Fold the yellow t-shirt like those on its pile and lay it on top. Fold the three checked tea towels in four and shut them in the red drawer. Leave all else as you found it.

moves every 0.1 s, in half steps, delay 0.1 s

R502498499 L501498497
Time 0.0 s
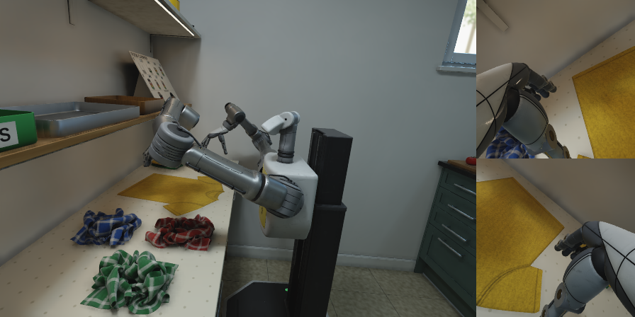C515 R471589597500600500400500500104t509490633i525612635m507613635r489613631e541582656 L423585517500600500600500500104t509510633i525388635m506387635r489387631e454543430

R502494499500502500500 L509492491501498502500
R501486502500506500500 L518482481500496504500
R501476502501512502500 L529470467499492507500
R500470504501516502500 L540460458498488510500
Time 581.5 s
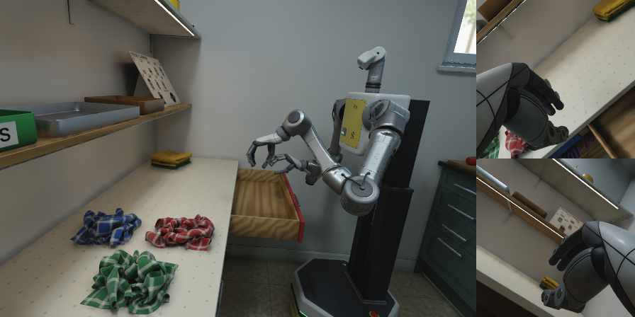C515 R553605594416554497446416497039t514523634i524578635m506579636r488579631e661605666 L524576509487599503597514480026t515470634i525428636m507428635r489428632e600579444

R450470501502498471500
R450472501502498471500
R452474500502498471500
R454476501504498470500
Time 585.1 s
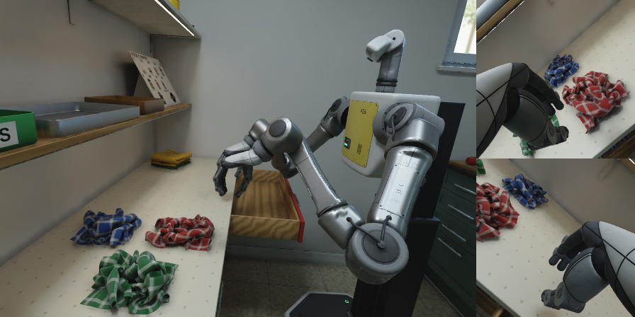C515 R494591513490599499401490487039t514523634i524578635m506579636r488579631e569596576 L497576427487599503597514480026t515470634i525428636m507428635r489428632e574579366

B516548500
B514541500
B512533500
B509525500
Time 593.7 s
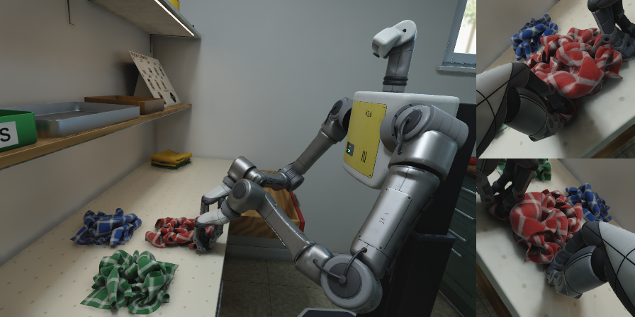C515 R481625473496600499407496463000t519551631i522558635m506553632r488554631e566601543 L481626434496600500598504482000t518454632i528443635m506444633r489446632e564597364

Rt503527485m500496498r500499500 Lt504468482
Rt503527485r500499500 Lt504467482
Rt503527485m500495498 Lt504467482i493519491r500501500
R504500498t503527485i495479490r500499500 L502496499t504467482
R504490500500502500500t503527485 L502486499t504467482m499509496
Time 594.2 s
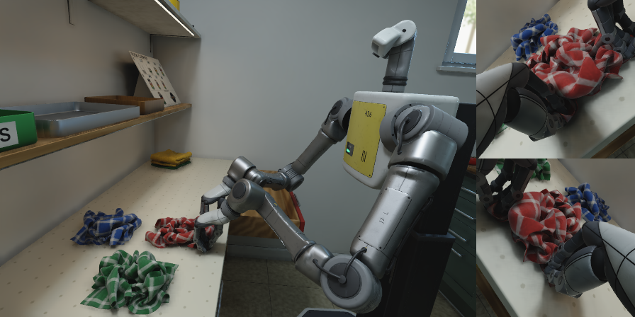C515 R481625473496600499407496463000t519551631i526557635m506553632r488553631e566601543 L481626434496600500598504482000t518454633i527443635m507444634r489447632e564597364

R503478501t503526485i495477489m500496498r500499500 L502472499501500502500t504467482
R503464503500504500500t503525486i494476489 L503462497t504467482
R505454506498504501500t503525486r500499500 L504456494501500502500t504467482
R504454509499506503500t503526485 L504454494501500502500t504467482
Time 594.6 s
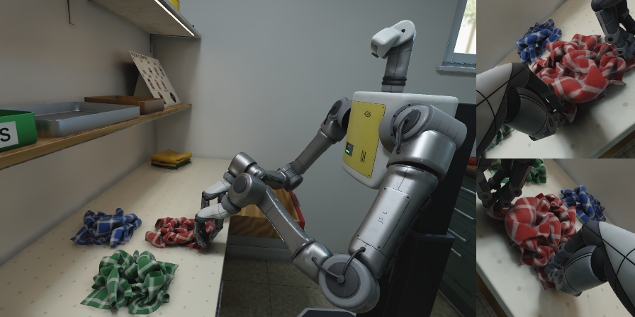C515 R481620474496600498406496465000t519553630i526559636m506550631r488552631e565601543 L481620434496600501598505482000t518454633i527443635m507444634r489447632e563596364

R503466507t503526485m499497499 L505466496501500502500t504467482
R502484504t503526485r500502500 L501484497t504467482
Rt503526484i493476488m500496498r500504500 Lt504467482
Rt503526484r500503500 Lt504467481i494520490r500501500
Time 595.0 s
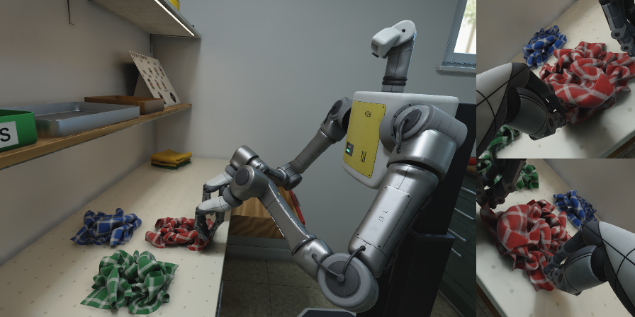C515 R482615475495600498406495467000t519554631i527559636m505549631r488553631e564600543 L482614433494600501598506482000t518453633i527443635m507444634r489447632e562595363

Rt504519489i494480491m500499500 Lt504467481
R502498499500502500500t503514491i495483493m500502501r500502500 L503498501500502500500t504467482i494521490
R500498500500504500500t500496498i497498498m500510502r500510501 L502498499500504500500t504467482
R497500499500506500500t496474502i498520502m501523504r500519501 L501498497500508500500t504467482
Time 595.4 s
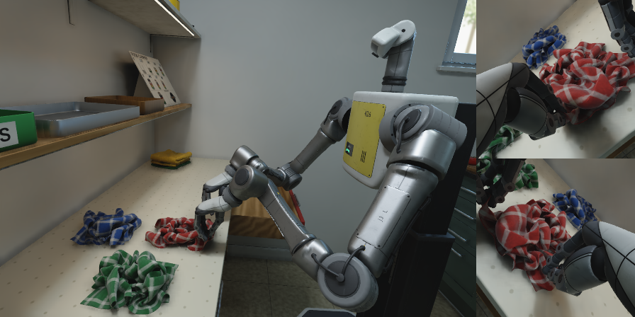C515 R482615475495600498405495468000t519553630i528558636m506549631r488556631e564600543 L482614433495600501598505481000t518453633i526442636m507445634r489448632e562595362

R495502498500510500500t494466503i501522502m501529505r500522500 L501498497500512500500t504467482m499509496
R495504498501514497500i501520500m500520502r500514499 L502498499500514500500t504467482
R497506497501514497500t498486501i499509499m500511500r500508499 L501498497500516500500t504467481m499510495
R497508497502514499500 L503498497500516500500t504467481i493522489
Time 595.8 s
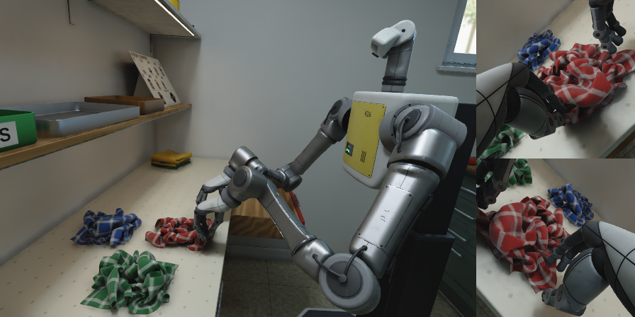C515 R480615474496600499403496476041t514521633i527580637m507577635r488578631e563600540 L482614432495600502596505473000t518453633i527442636m507445634r489448632e561593360

R497512499502516499500r500502500 L503496497500516500500t504467481
R497514499499514498500t500501500i499500499 L502496499500516500500t504467481
R499518498499512498500t500501501 L501498497500514500500t504467482
R500516500502510499500 L501498497501512502500t504467482
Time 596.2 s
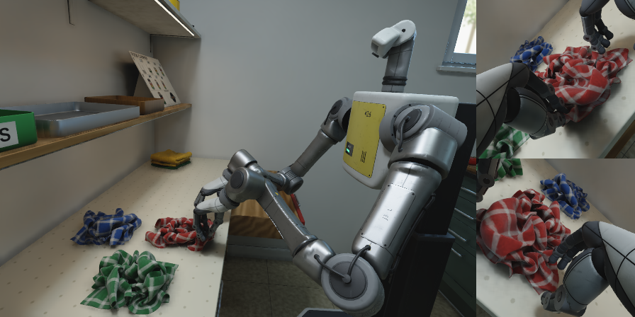C515 R479619474498600499401498487045t514519633i526582636m507581635r488581631e564602536 L482614432495600502592505461000t518452633i528443635m507445634r489448632e561590356

R500512500502508499500t500501501i499499500 L502496499501508502500t504467482
R502506499500504500500 L503498501500506500500t504467482
Ri500499500 Lt504467482
L502498499t504467482
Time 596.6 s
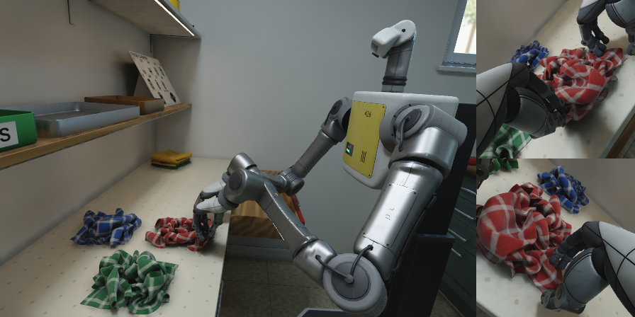C515 R479621474498600500400498491044t514520634i525581636m507581635r488581631e565602534 L481614431495600502590505456000t518452633i528443635m507445634r489448632e561589354

R501498502 Lt504467482
Lt504467481
Lt504467481
Lt504467481
R503504501 Lt504467481
R503514501 Lt504467481
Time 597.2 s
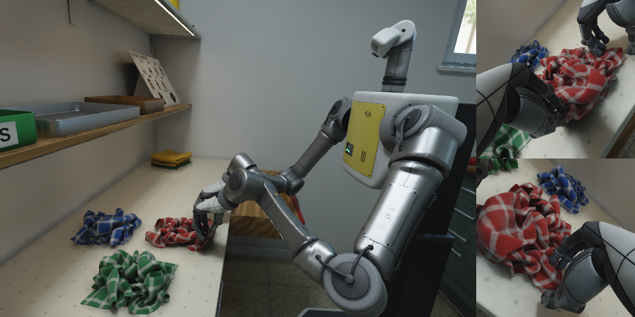C515 R479621474498600500400498491044t514521634i525580636m507581635r488581631e565602534 L481614431495600502590505456000t518452633i528443635m507445634r489448632e561589353

R501522502 Lt504467481
R500522500 Lt504467481
R502518499 Lt504467481
R503512501 Lt504467481
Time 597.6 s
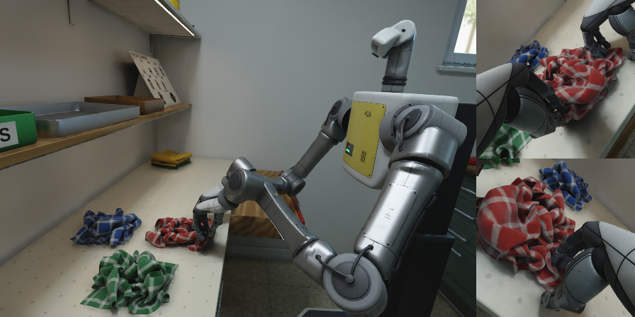C515 R479625474498600500400498491044t514520634i525580636m507580635r488581631e566603534 L481614431495600502590505456000t518452633i528443635m507445634r489448632e561589353

Lt504467481
R503508501 Lt504467481
Lt504467481
R503506501 Lt504467481
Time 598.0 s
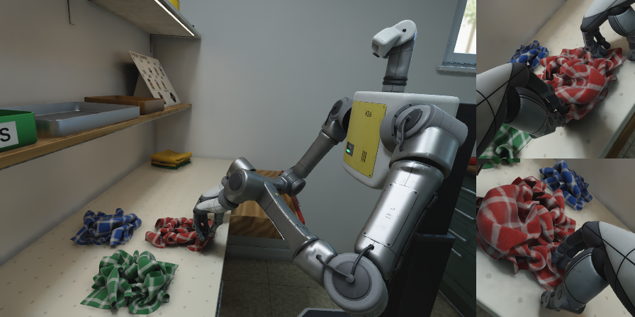C515 R479625474499600500400499491044t514521634i525580636m507581635r488581631e566603534 L482614431495600502590505456000t518452633i528443635m507445634r489448632e561589353

Lt504467481
Lt504467481
Lt504467481
Rm499500501 Lt504467481
Lt504467481
Rt500503500i500497500m500497500r500497500 Lt504467481
Rt501506500i500493500m500494500r500493500 Lt504467481
Rt502510500i500490500m500491500r500490500 Lt504467481
Rt502512500i500489500m500489500r500490500 Lt504467481
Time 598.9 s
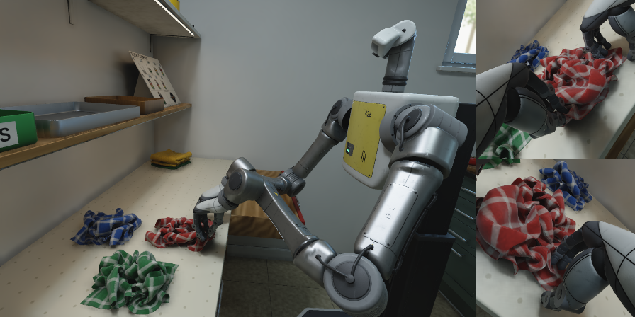C515 R479625474498600500400498491041t514521634i525577636m506579636r488578631e566603534 L482614431495600502590505456000t518452633i528443635m507445634r489448632e561589353

R503506501t502513500i500489500m500488500r500490500 Lt504467481
Rt502515500i500494500r500495500 Lt504467481
Rt503516499i500495499m500494499r500495500 Lt504467481
R500506500t502513497i499495499r500495500 Lt504467481
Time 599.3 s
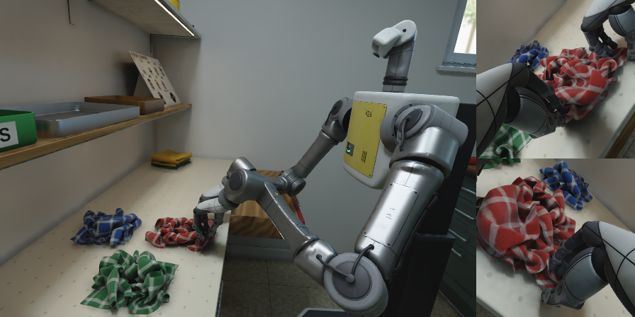C515 R479625474499600500400499491025t514524636i525565636m506566636r488566631e566603534 L482613431495600502590505456000t518452633i528443635m507445634r489448632e561589353

Rt504529491i498486496m500492497r500492500 Lt504467481
R498504501t505537485i497481493m500490496r500492500 Lt504467481
Rt503527489 L503498501t504467481
R504502500t502521491i498488495 Lt504467481
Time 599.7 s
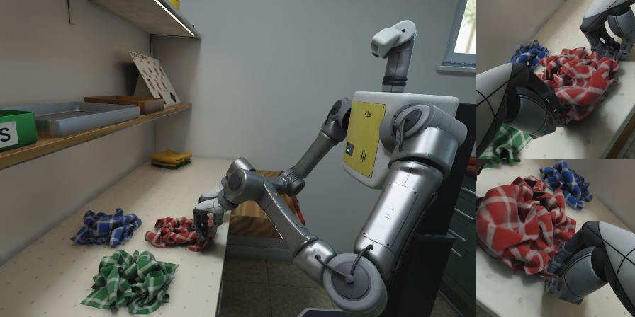C515 R479626474499600500400499491000t517541632i524557634m507559633r488558632e566603533 L481614431495600502590505456000t518452633i528443635m507445634r489448632e561589353

R504504500t501519493m499496499 Lt504467481
R504506500t501515494i498490496r500499500 Lt504467481
Rt501512496i498491497m500496499r500498500 Lt504467481
Rt500508498i499493498m500497500 Lt504467481
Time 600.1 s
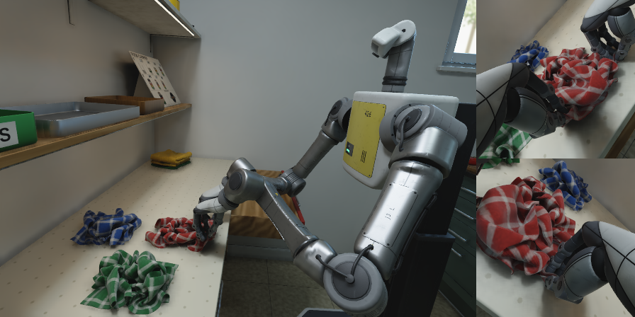C515 R479626474498600500400498491000t517542632i525557634m506558634r488555632e566603534 L482614431495600502590505456000t518452633i528443635m507445634r489448632e561589353

Rt500505499i499495499m500498500 Lt504467481
Rt500503499i499496499r500499500 Lt504467481
Rt500502500m500499500r500498500 Lt504467481
Rt500501500i500497499 Lt504467481
Rt500501500i500498500 Lt504467481
Rt500504499i500497499 Lt504467481
Rt501515494i498490496m500496498 Lt504467481
Rt503528487i496483492m500492496 Lt504467481
Rt504535482i495479490m499489495 Lt504467481
R504508500t504535483 Lt504467481
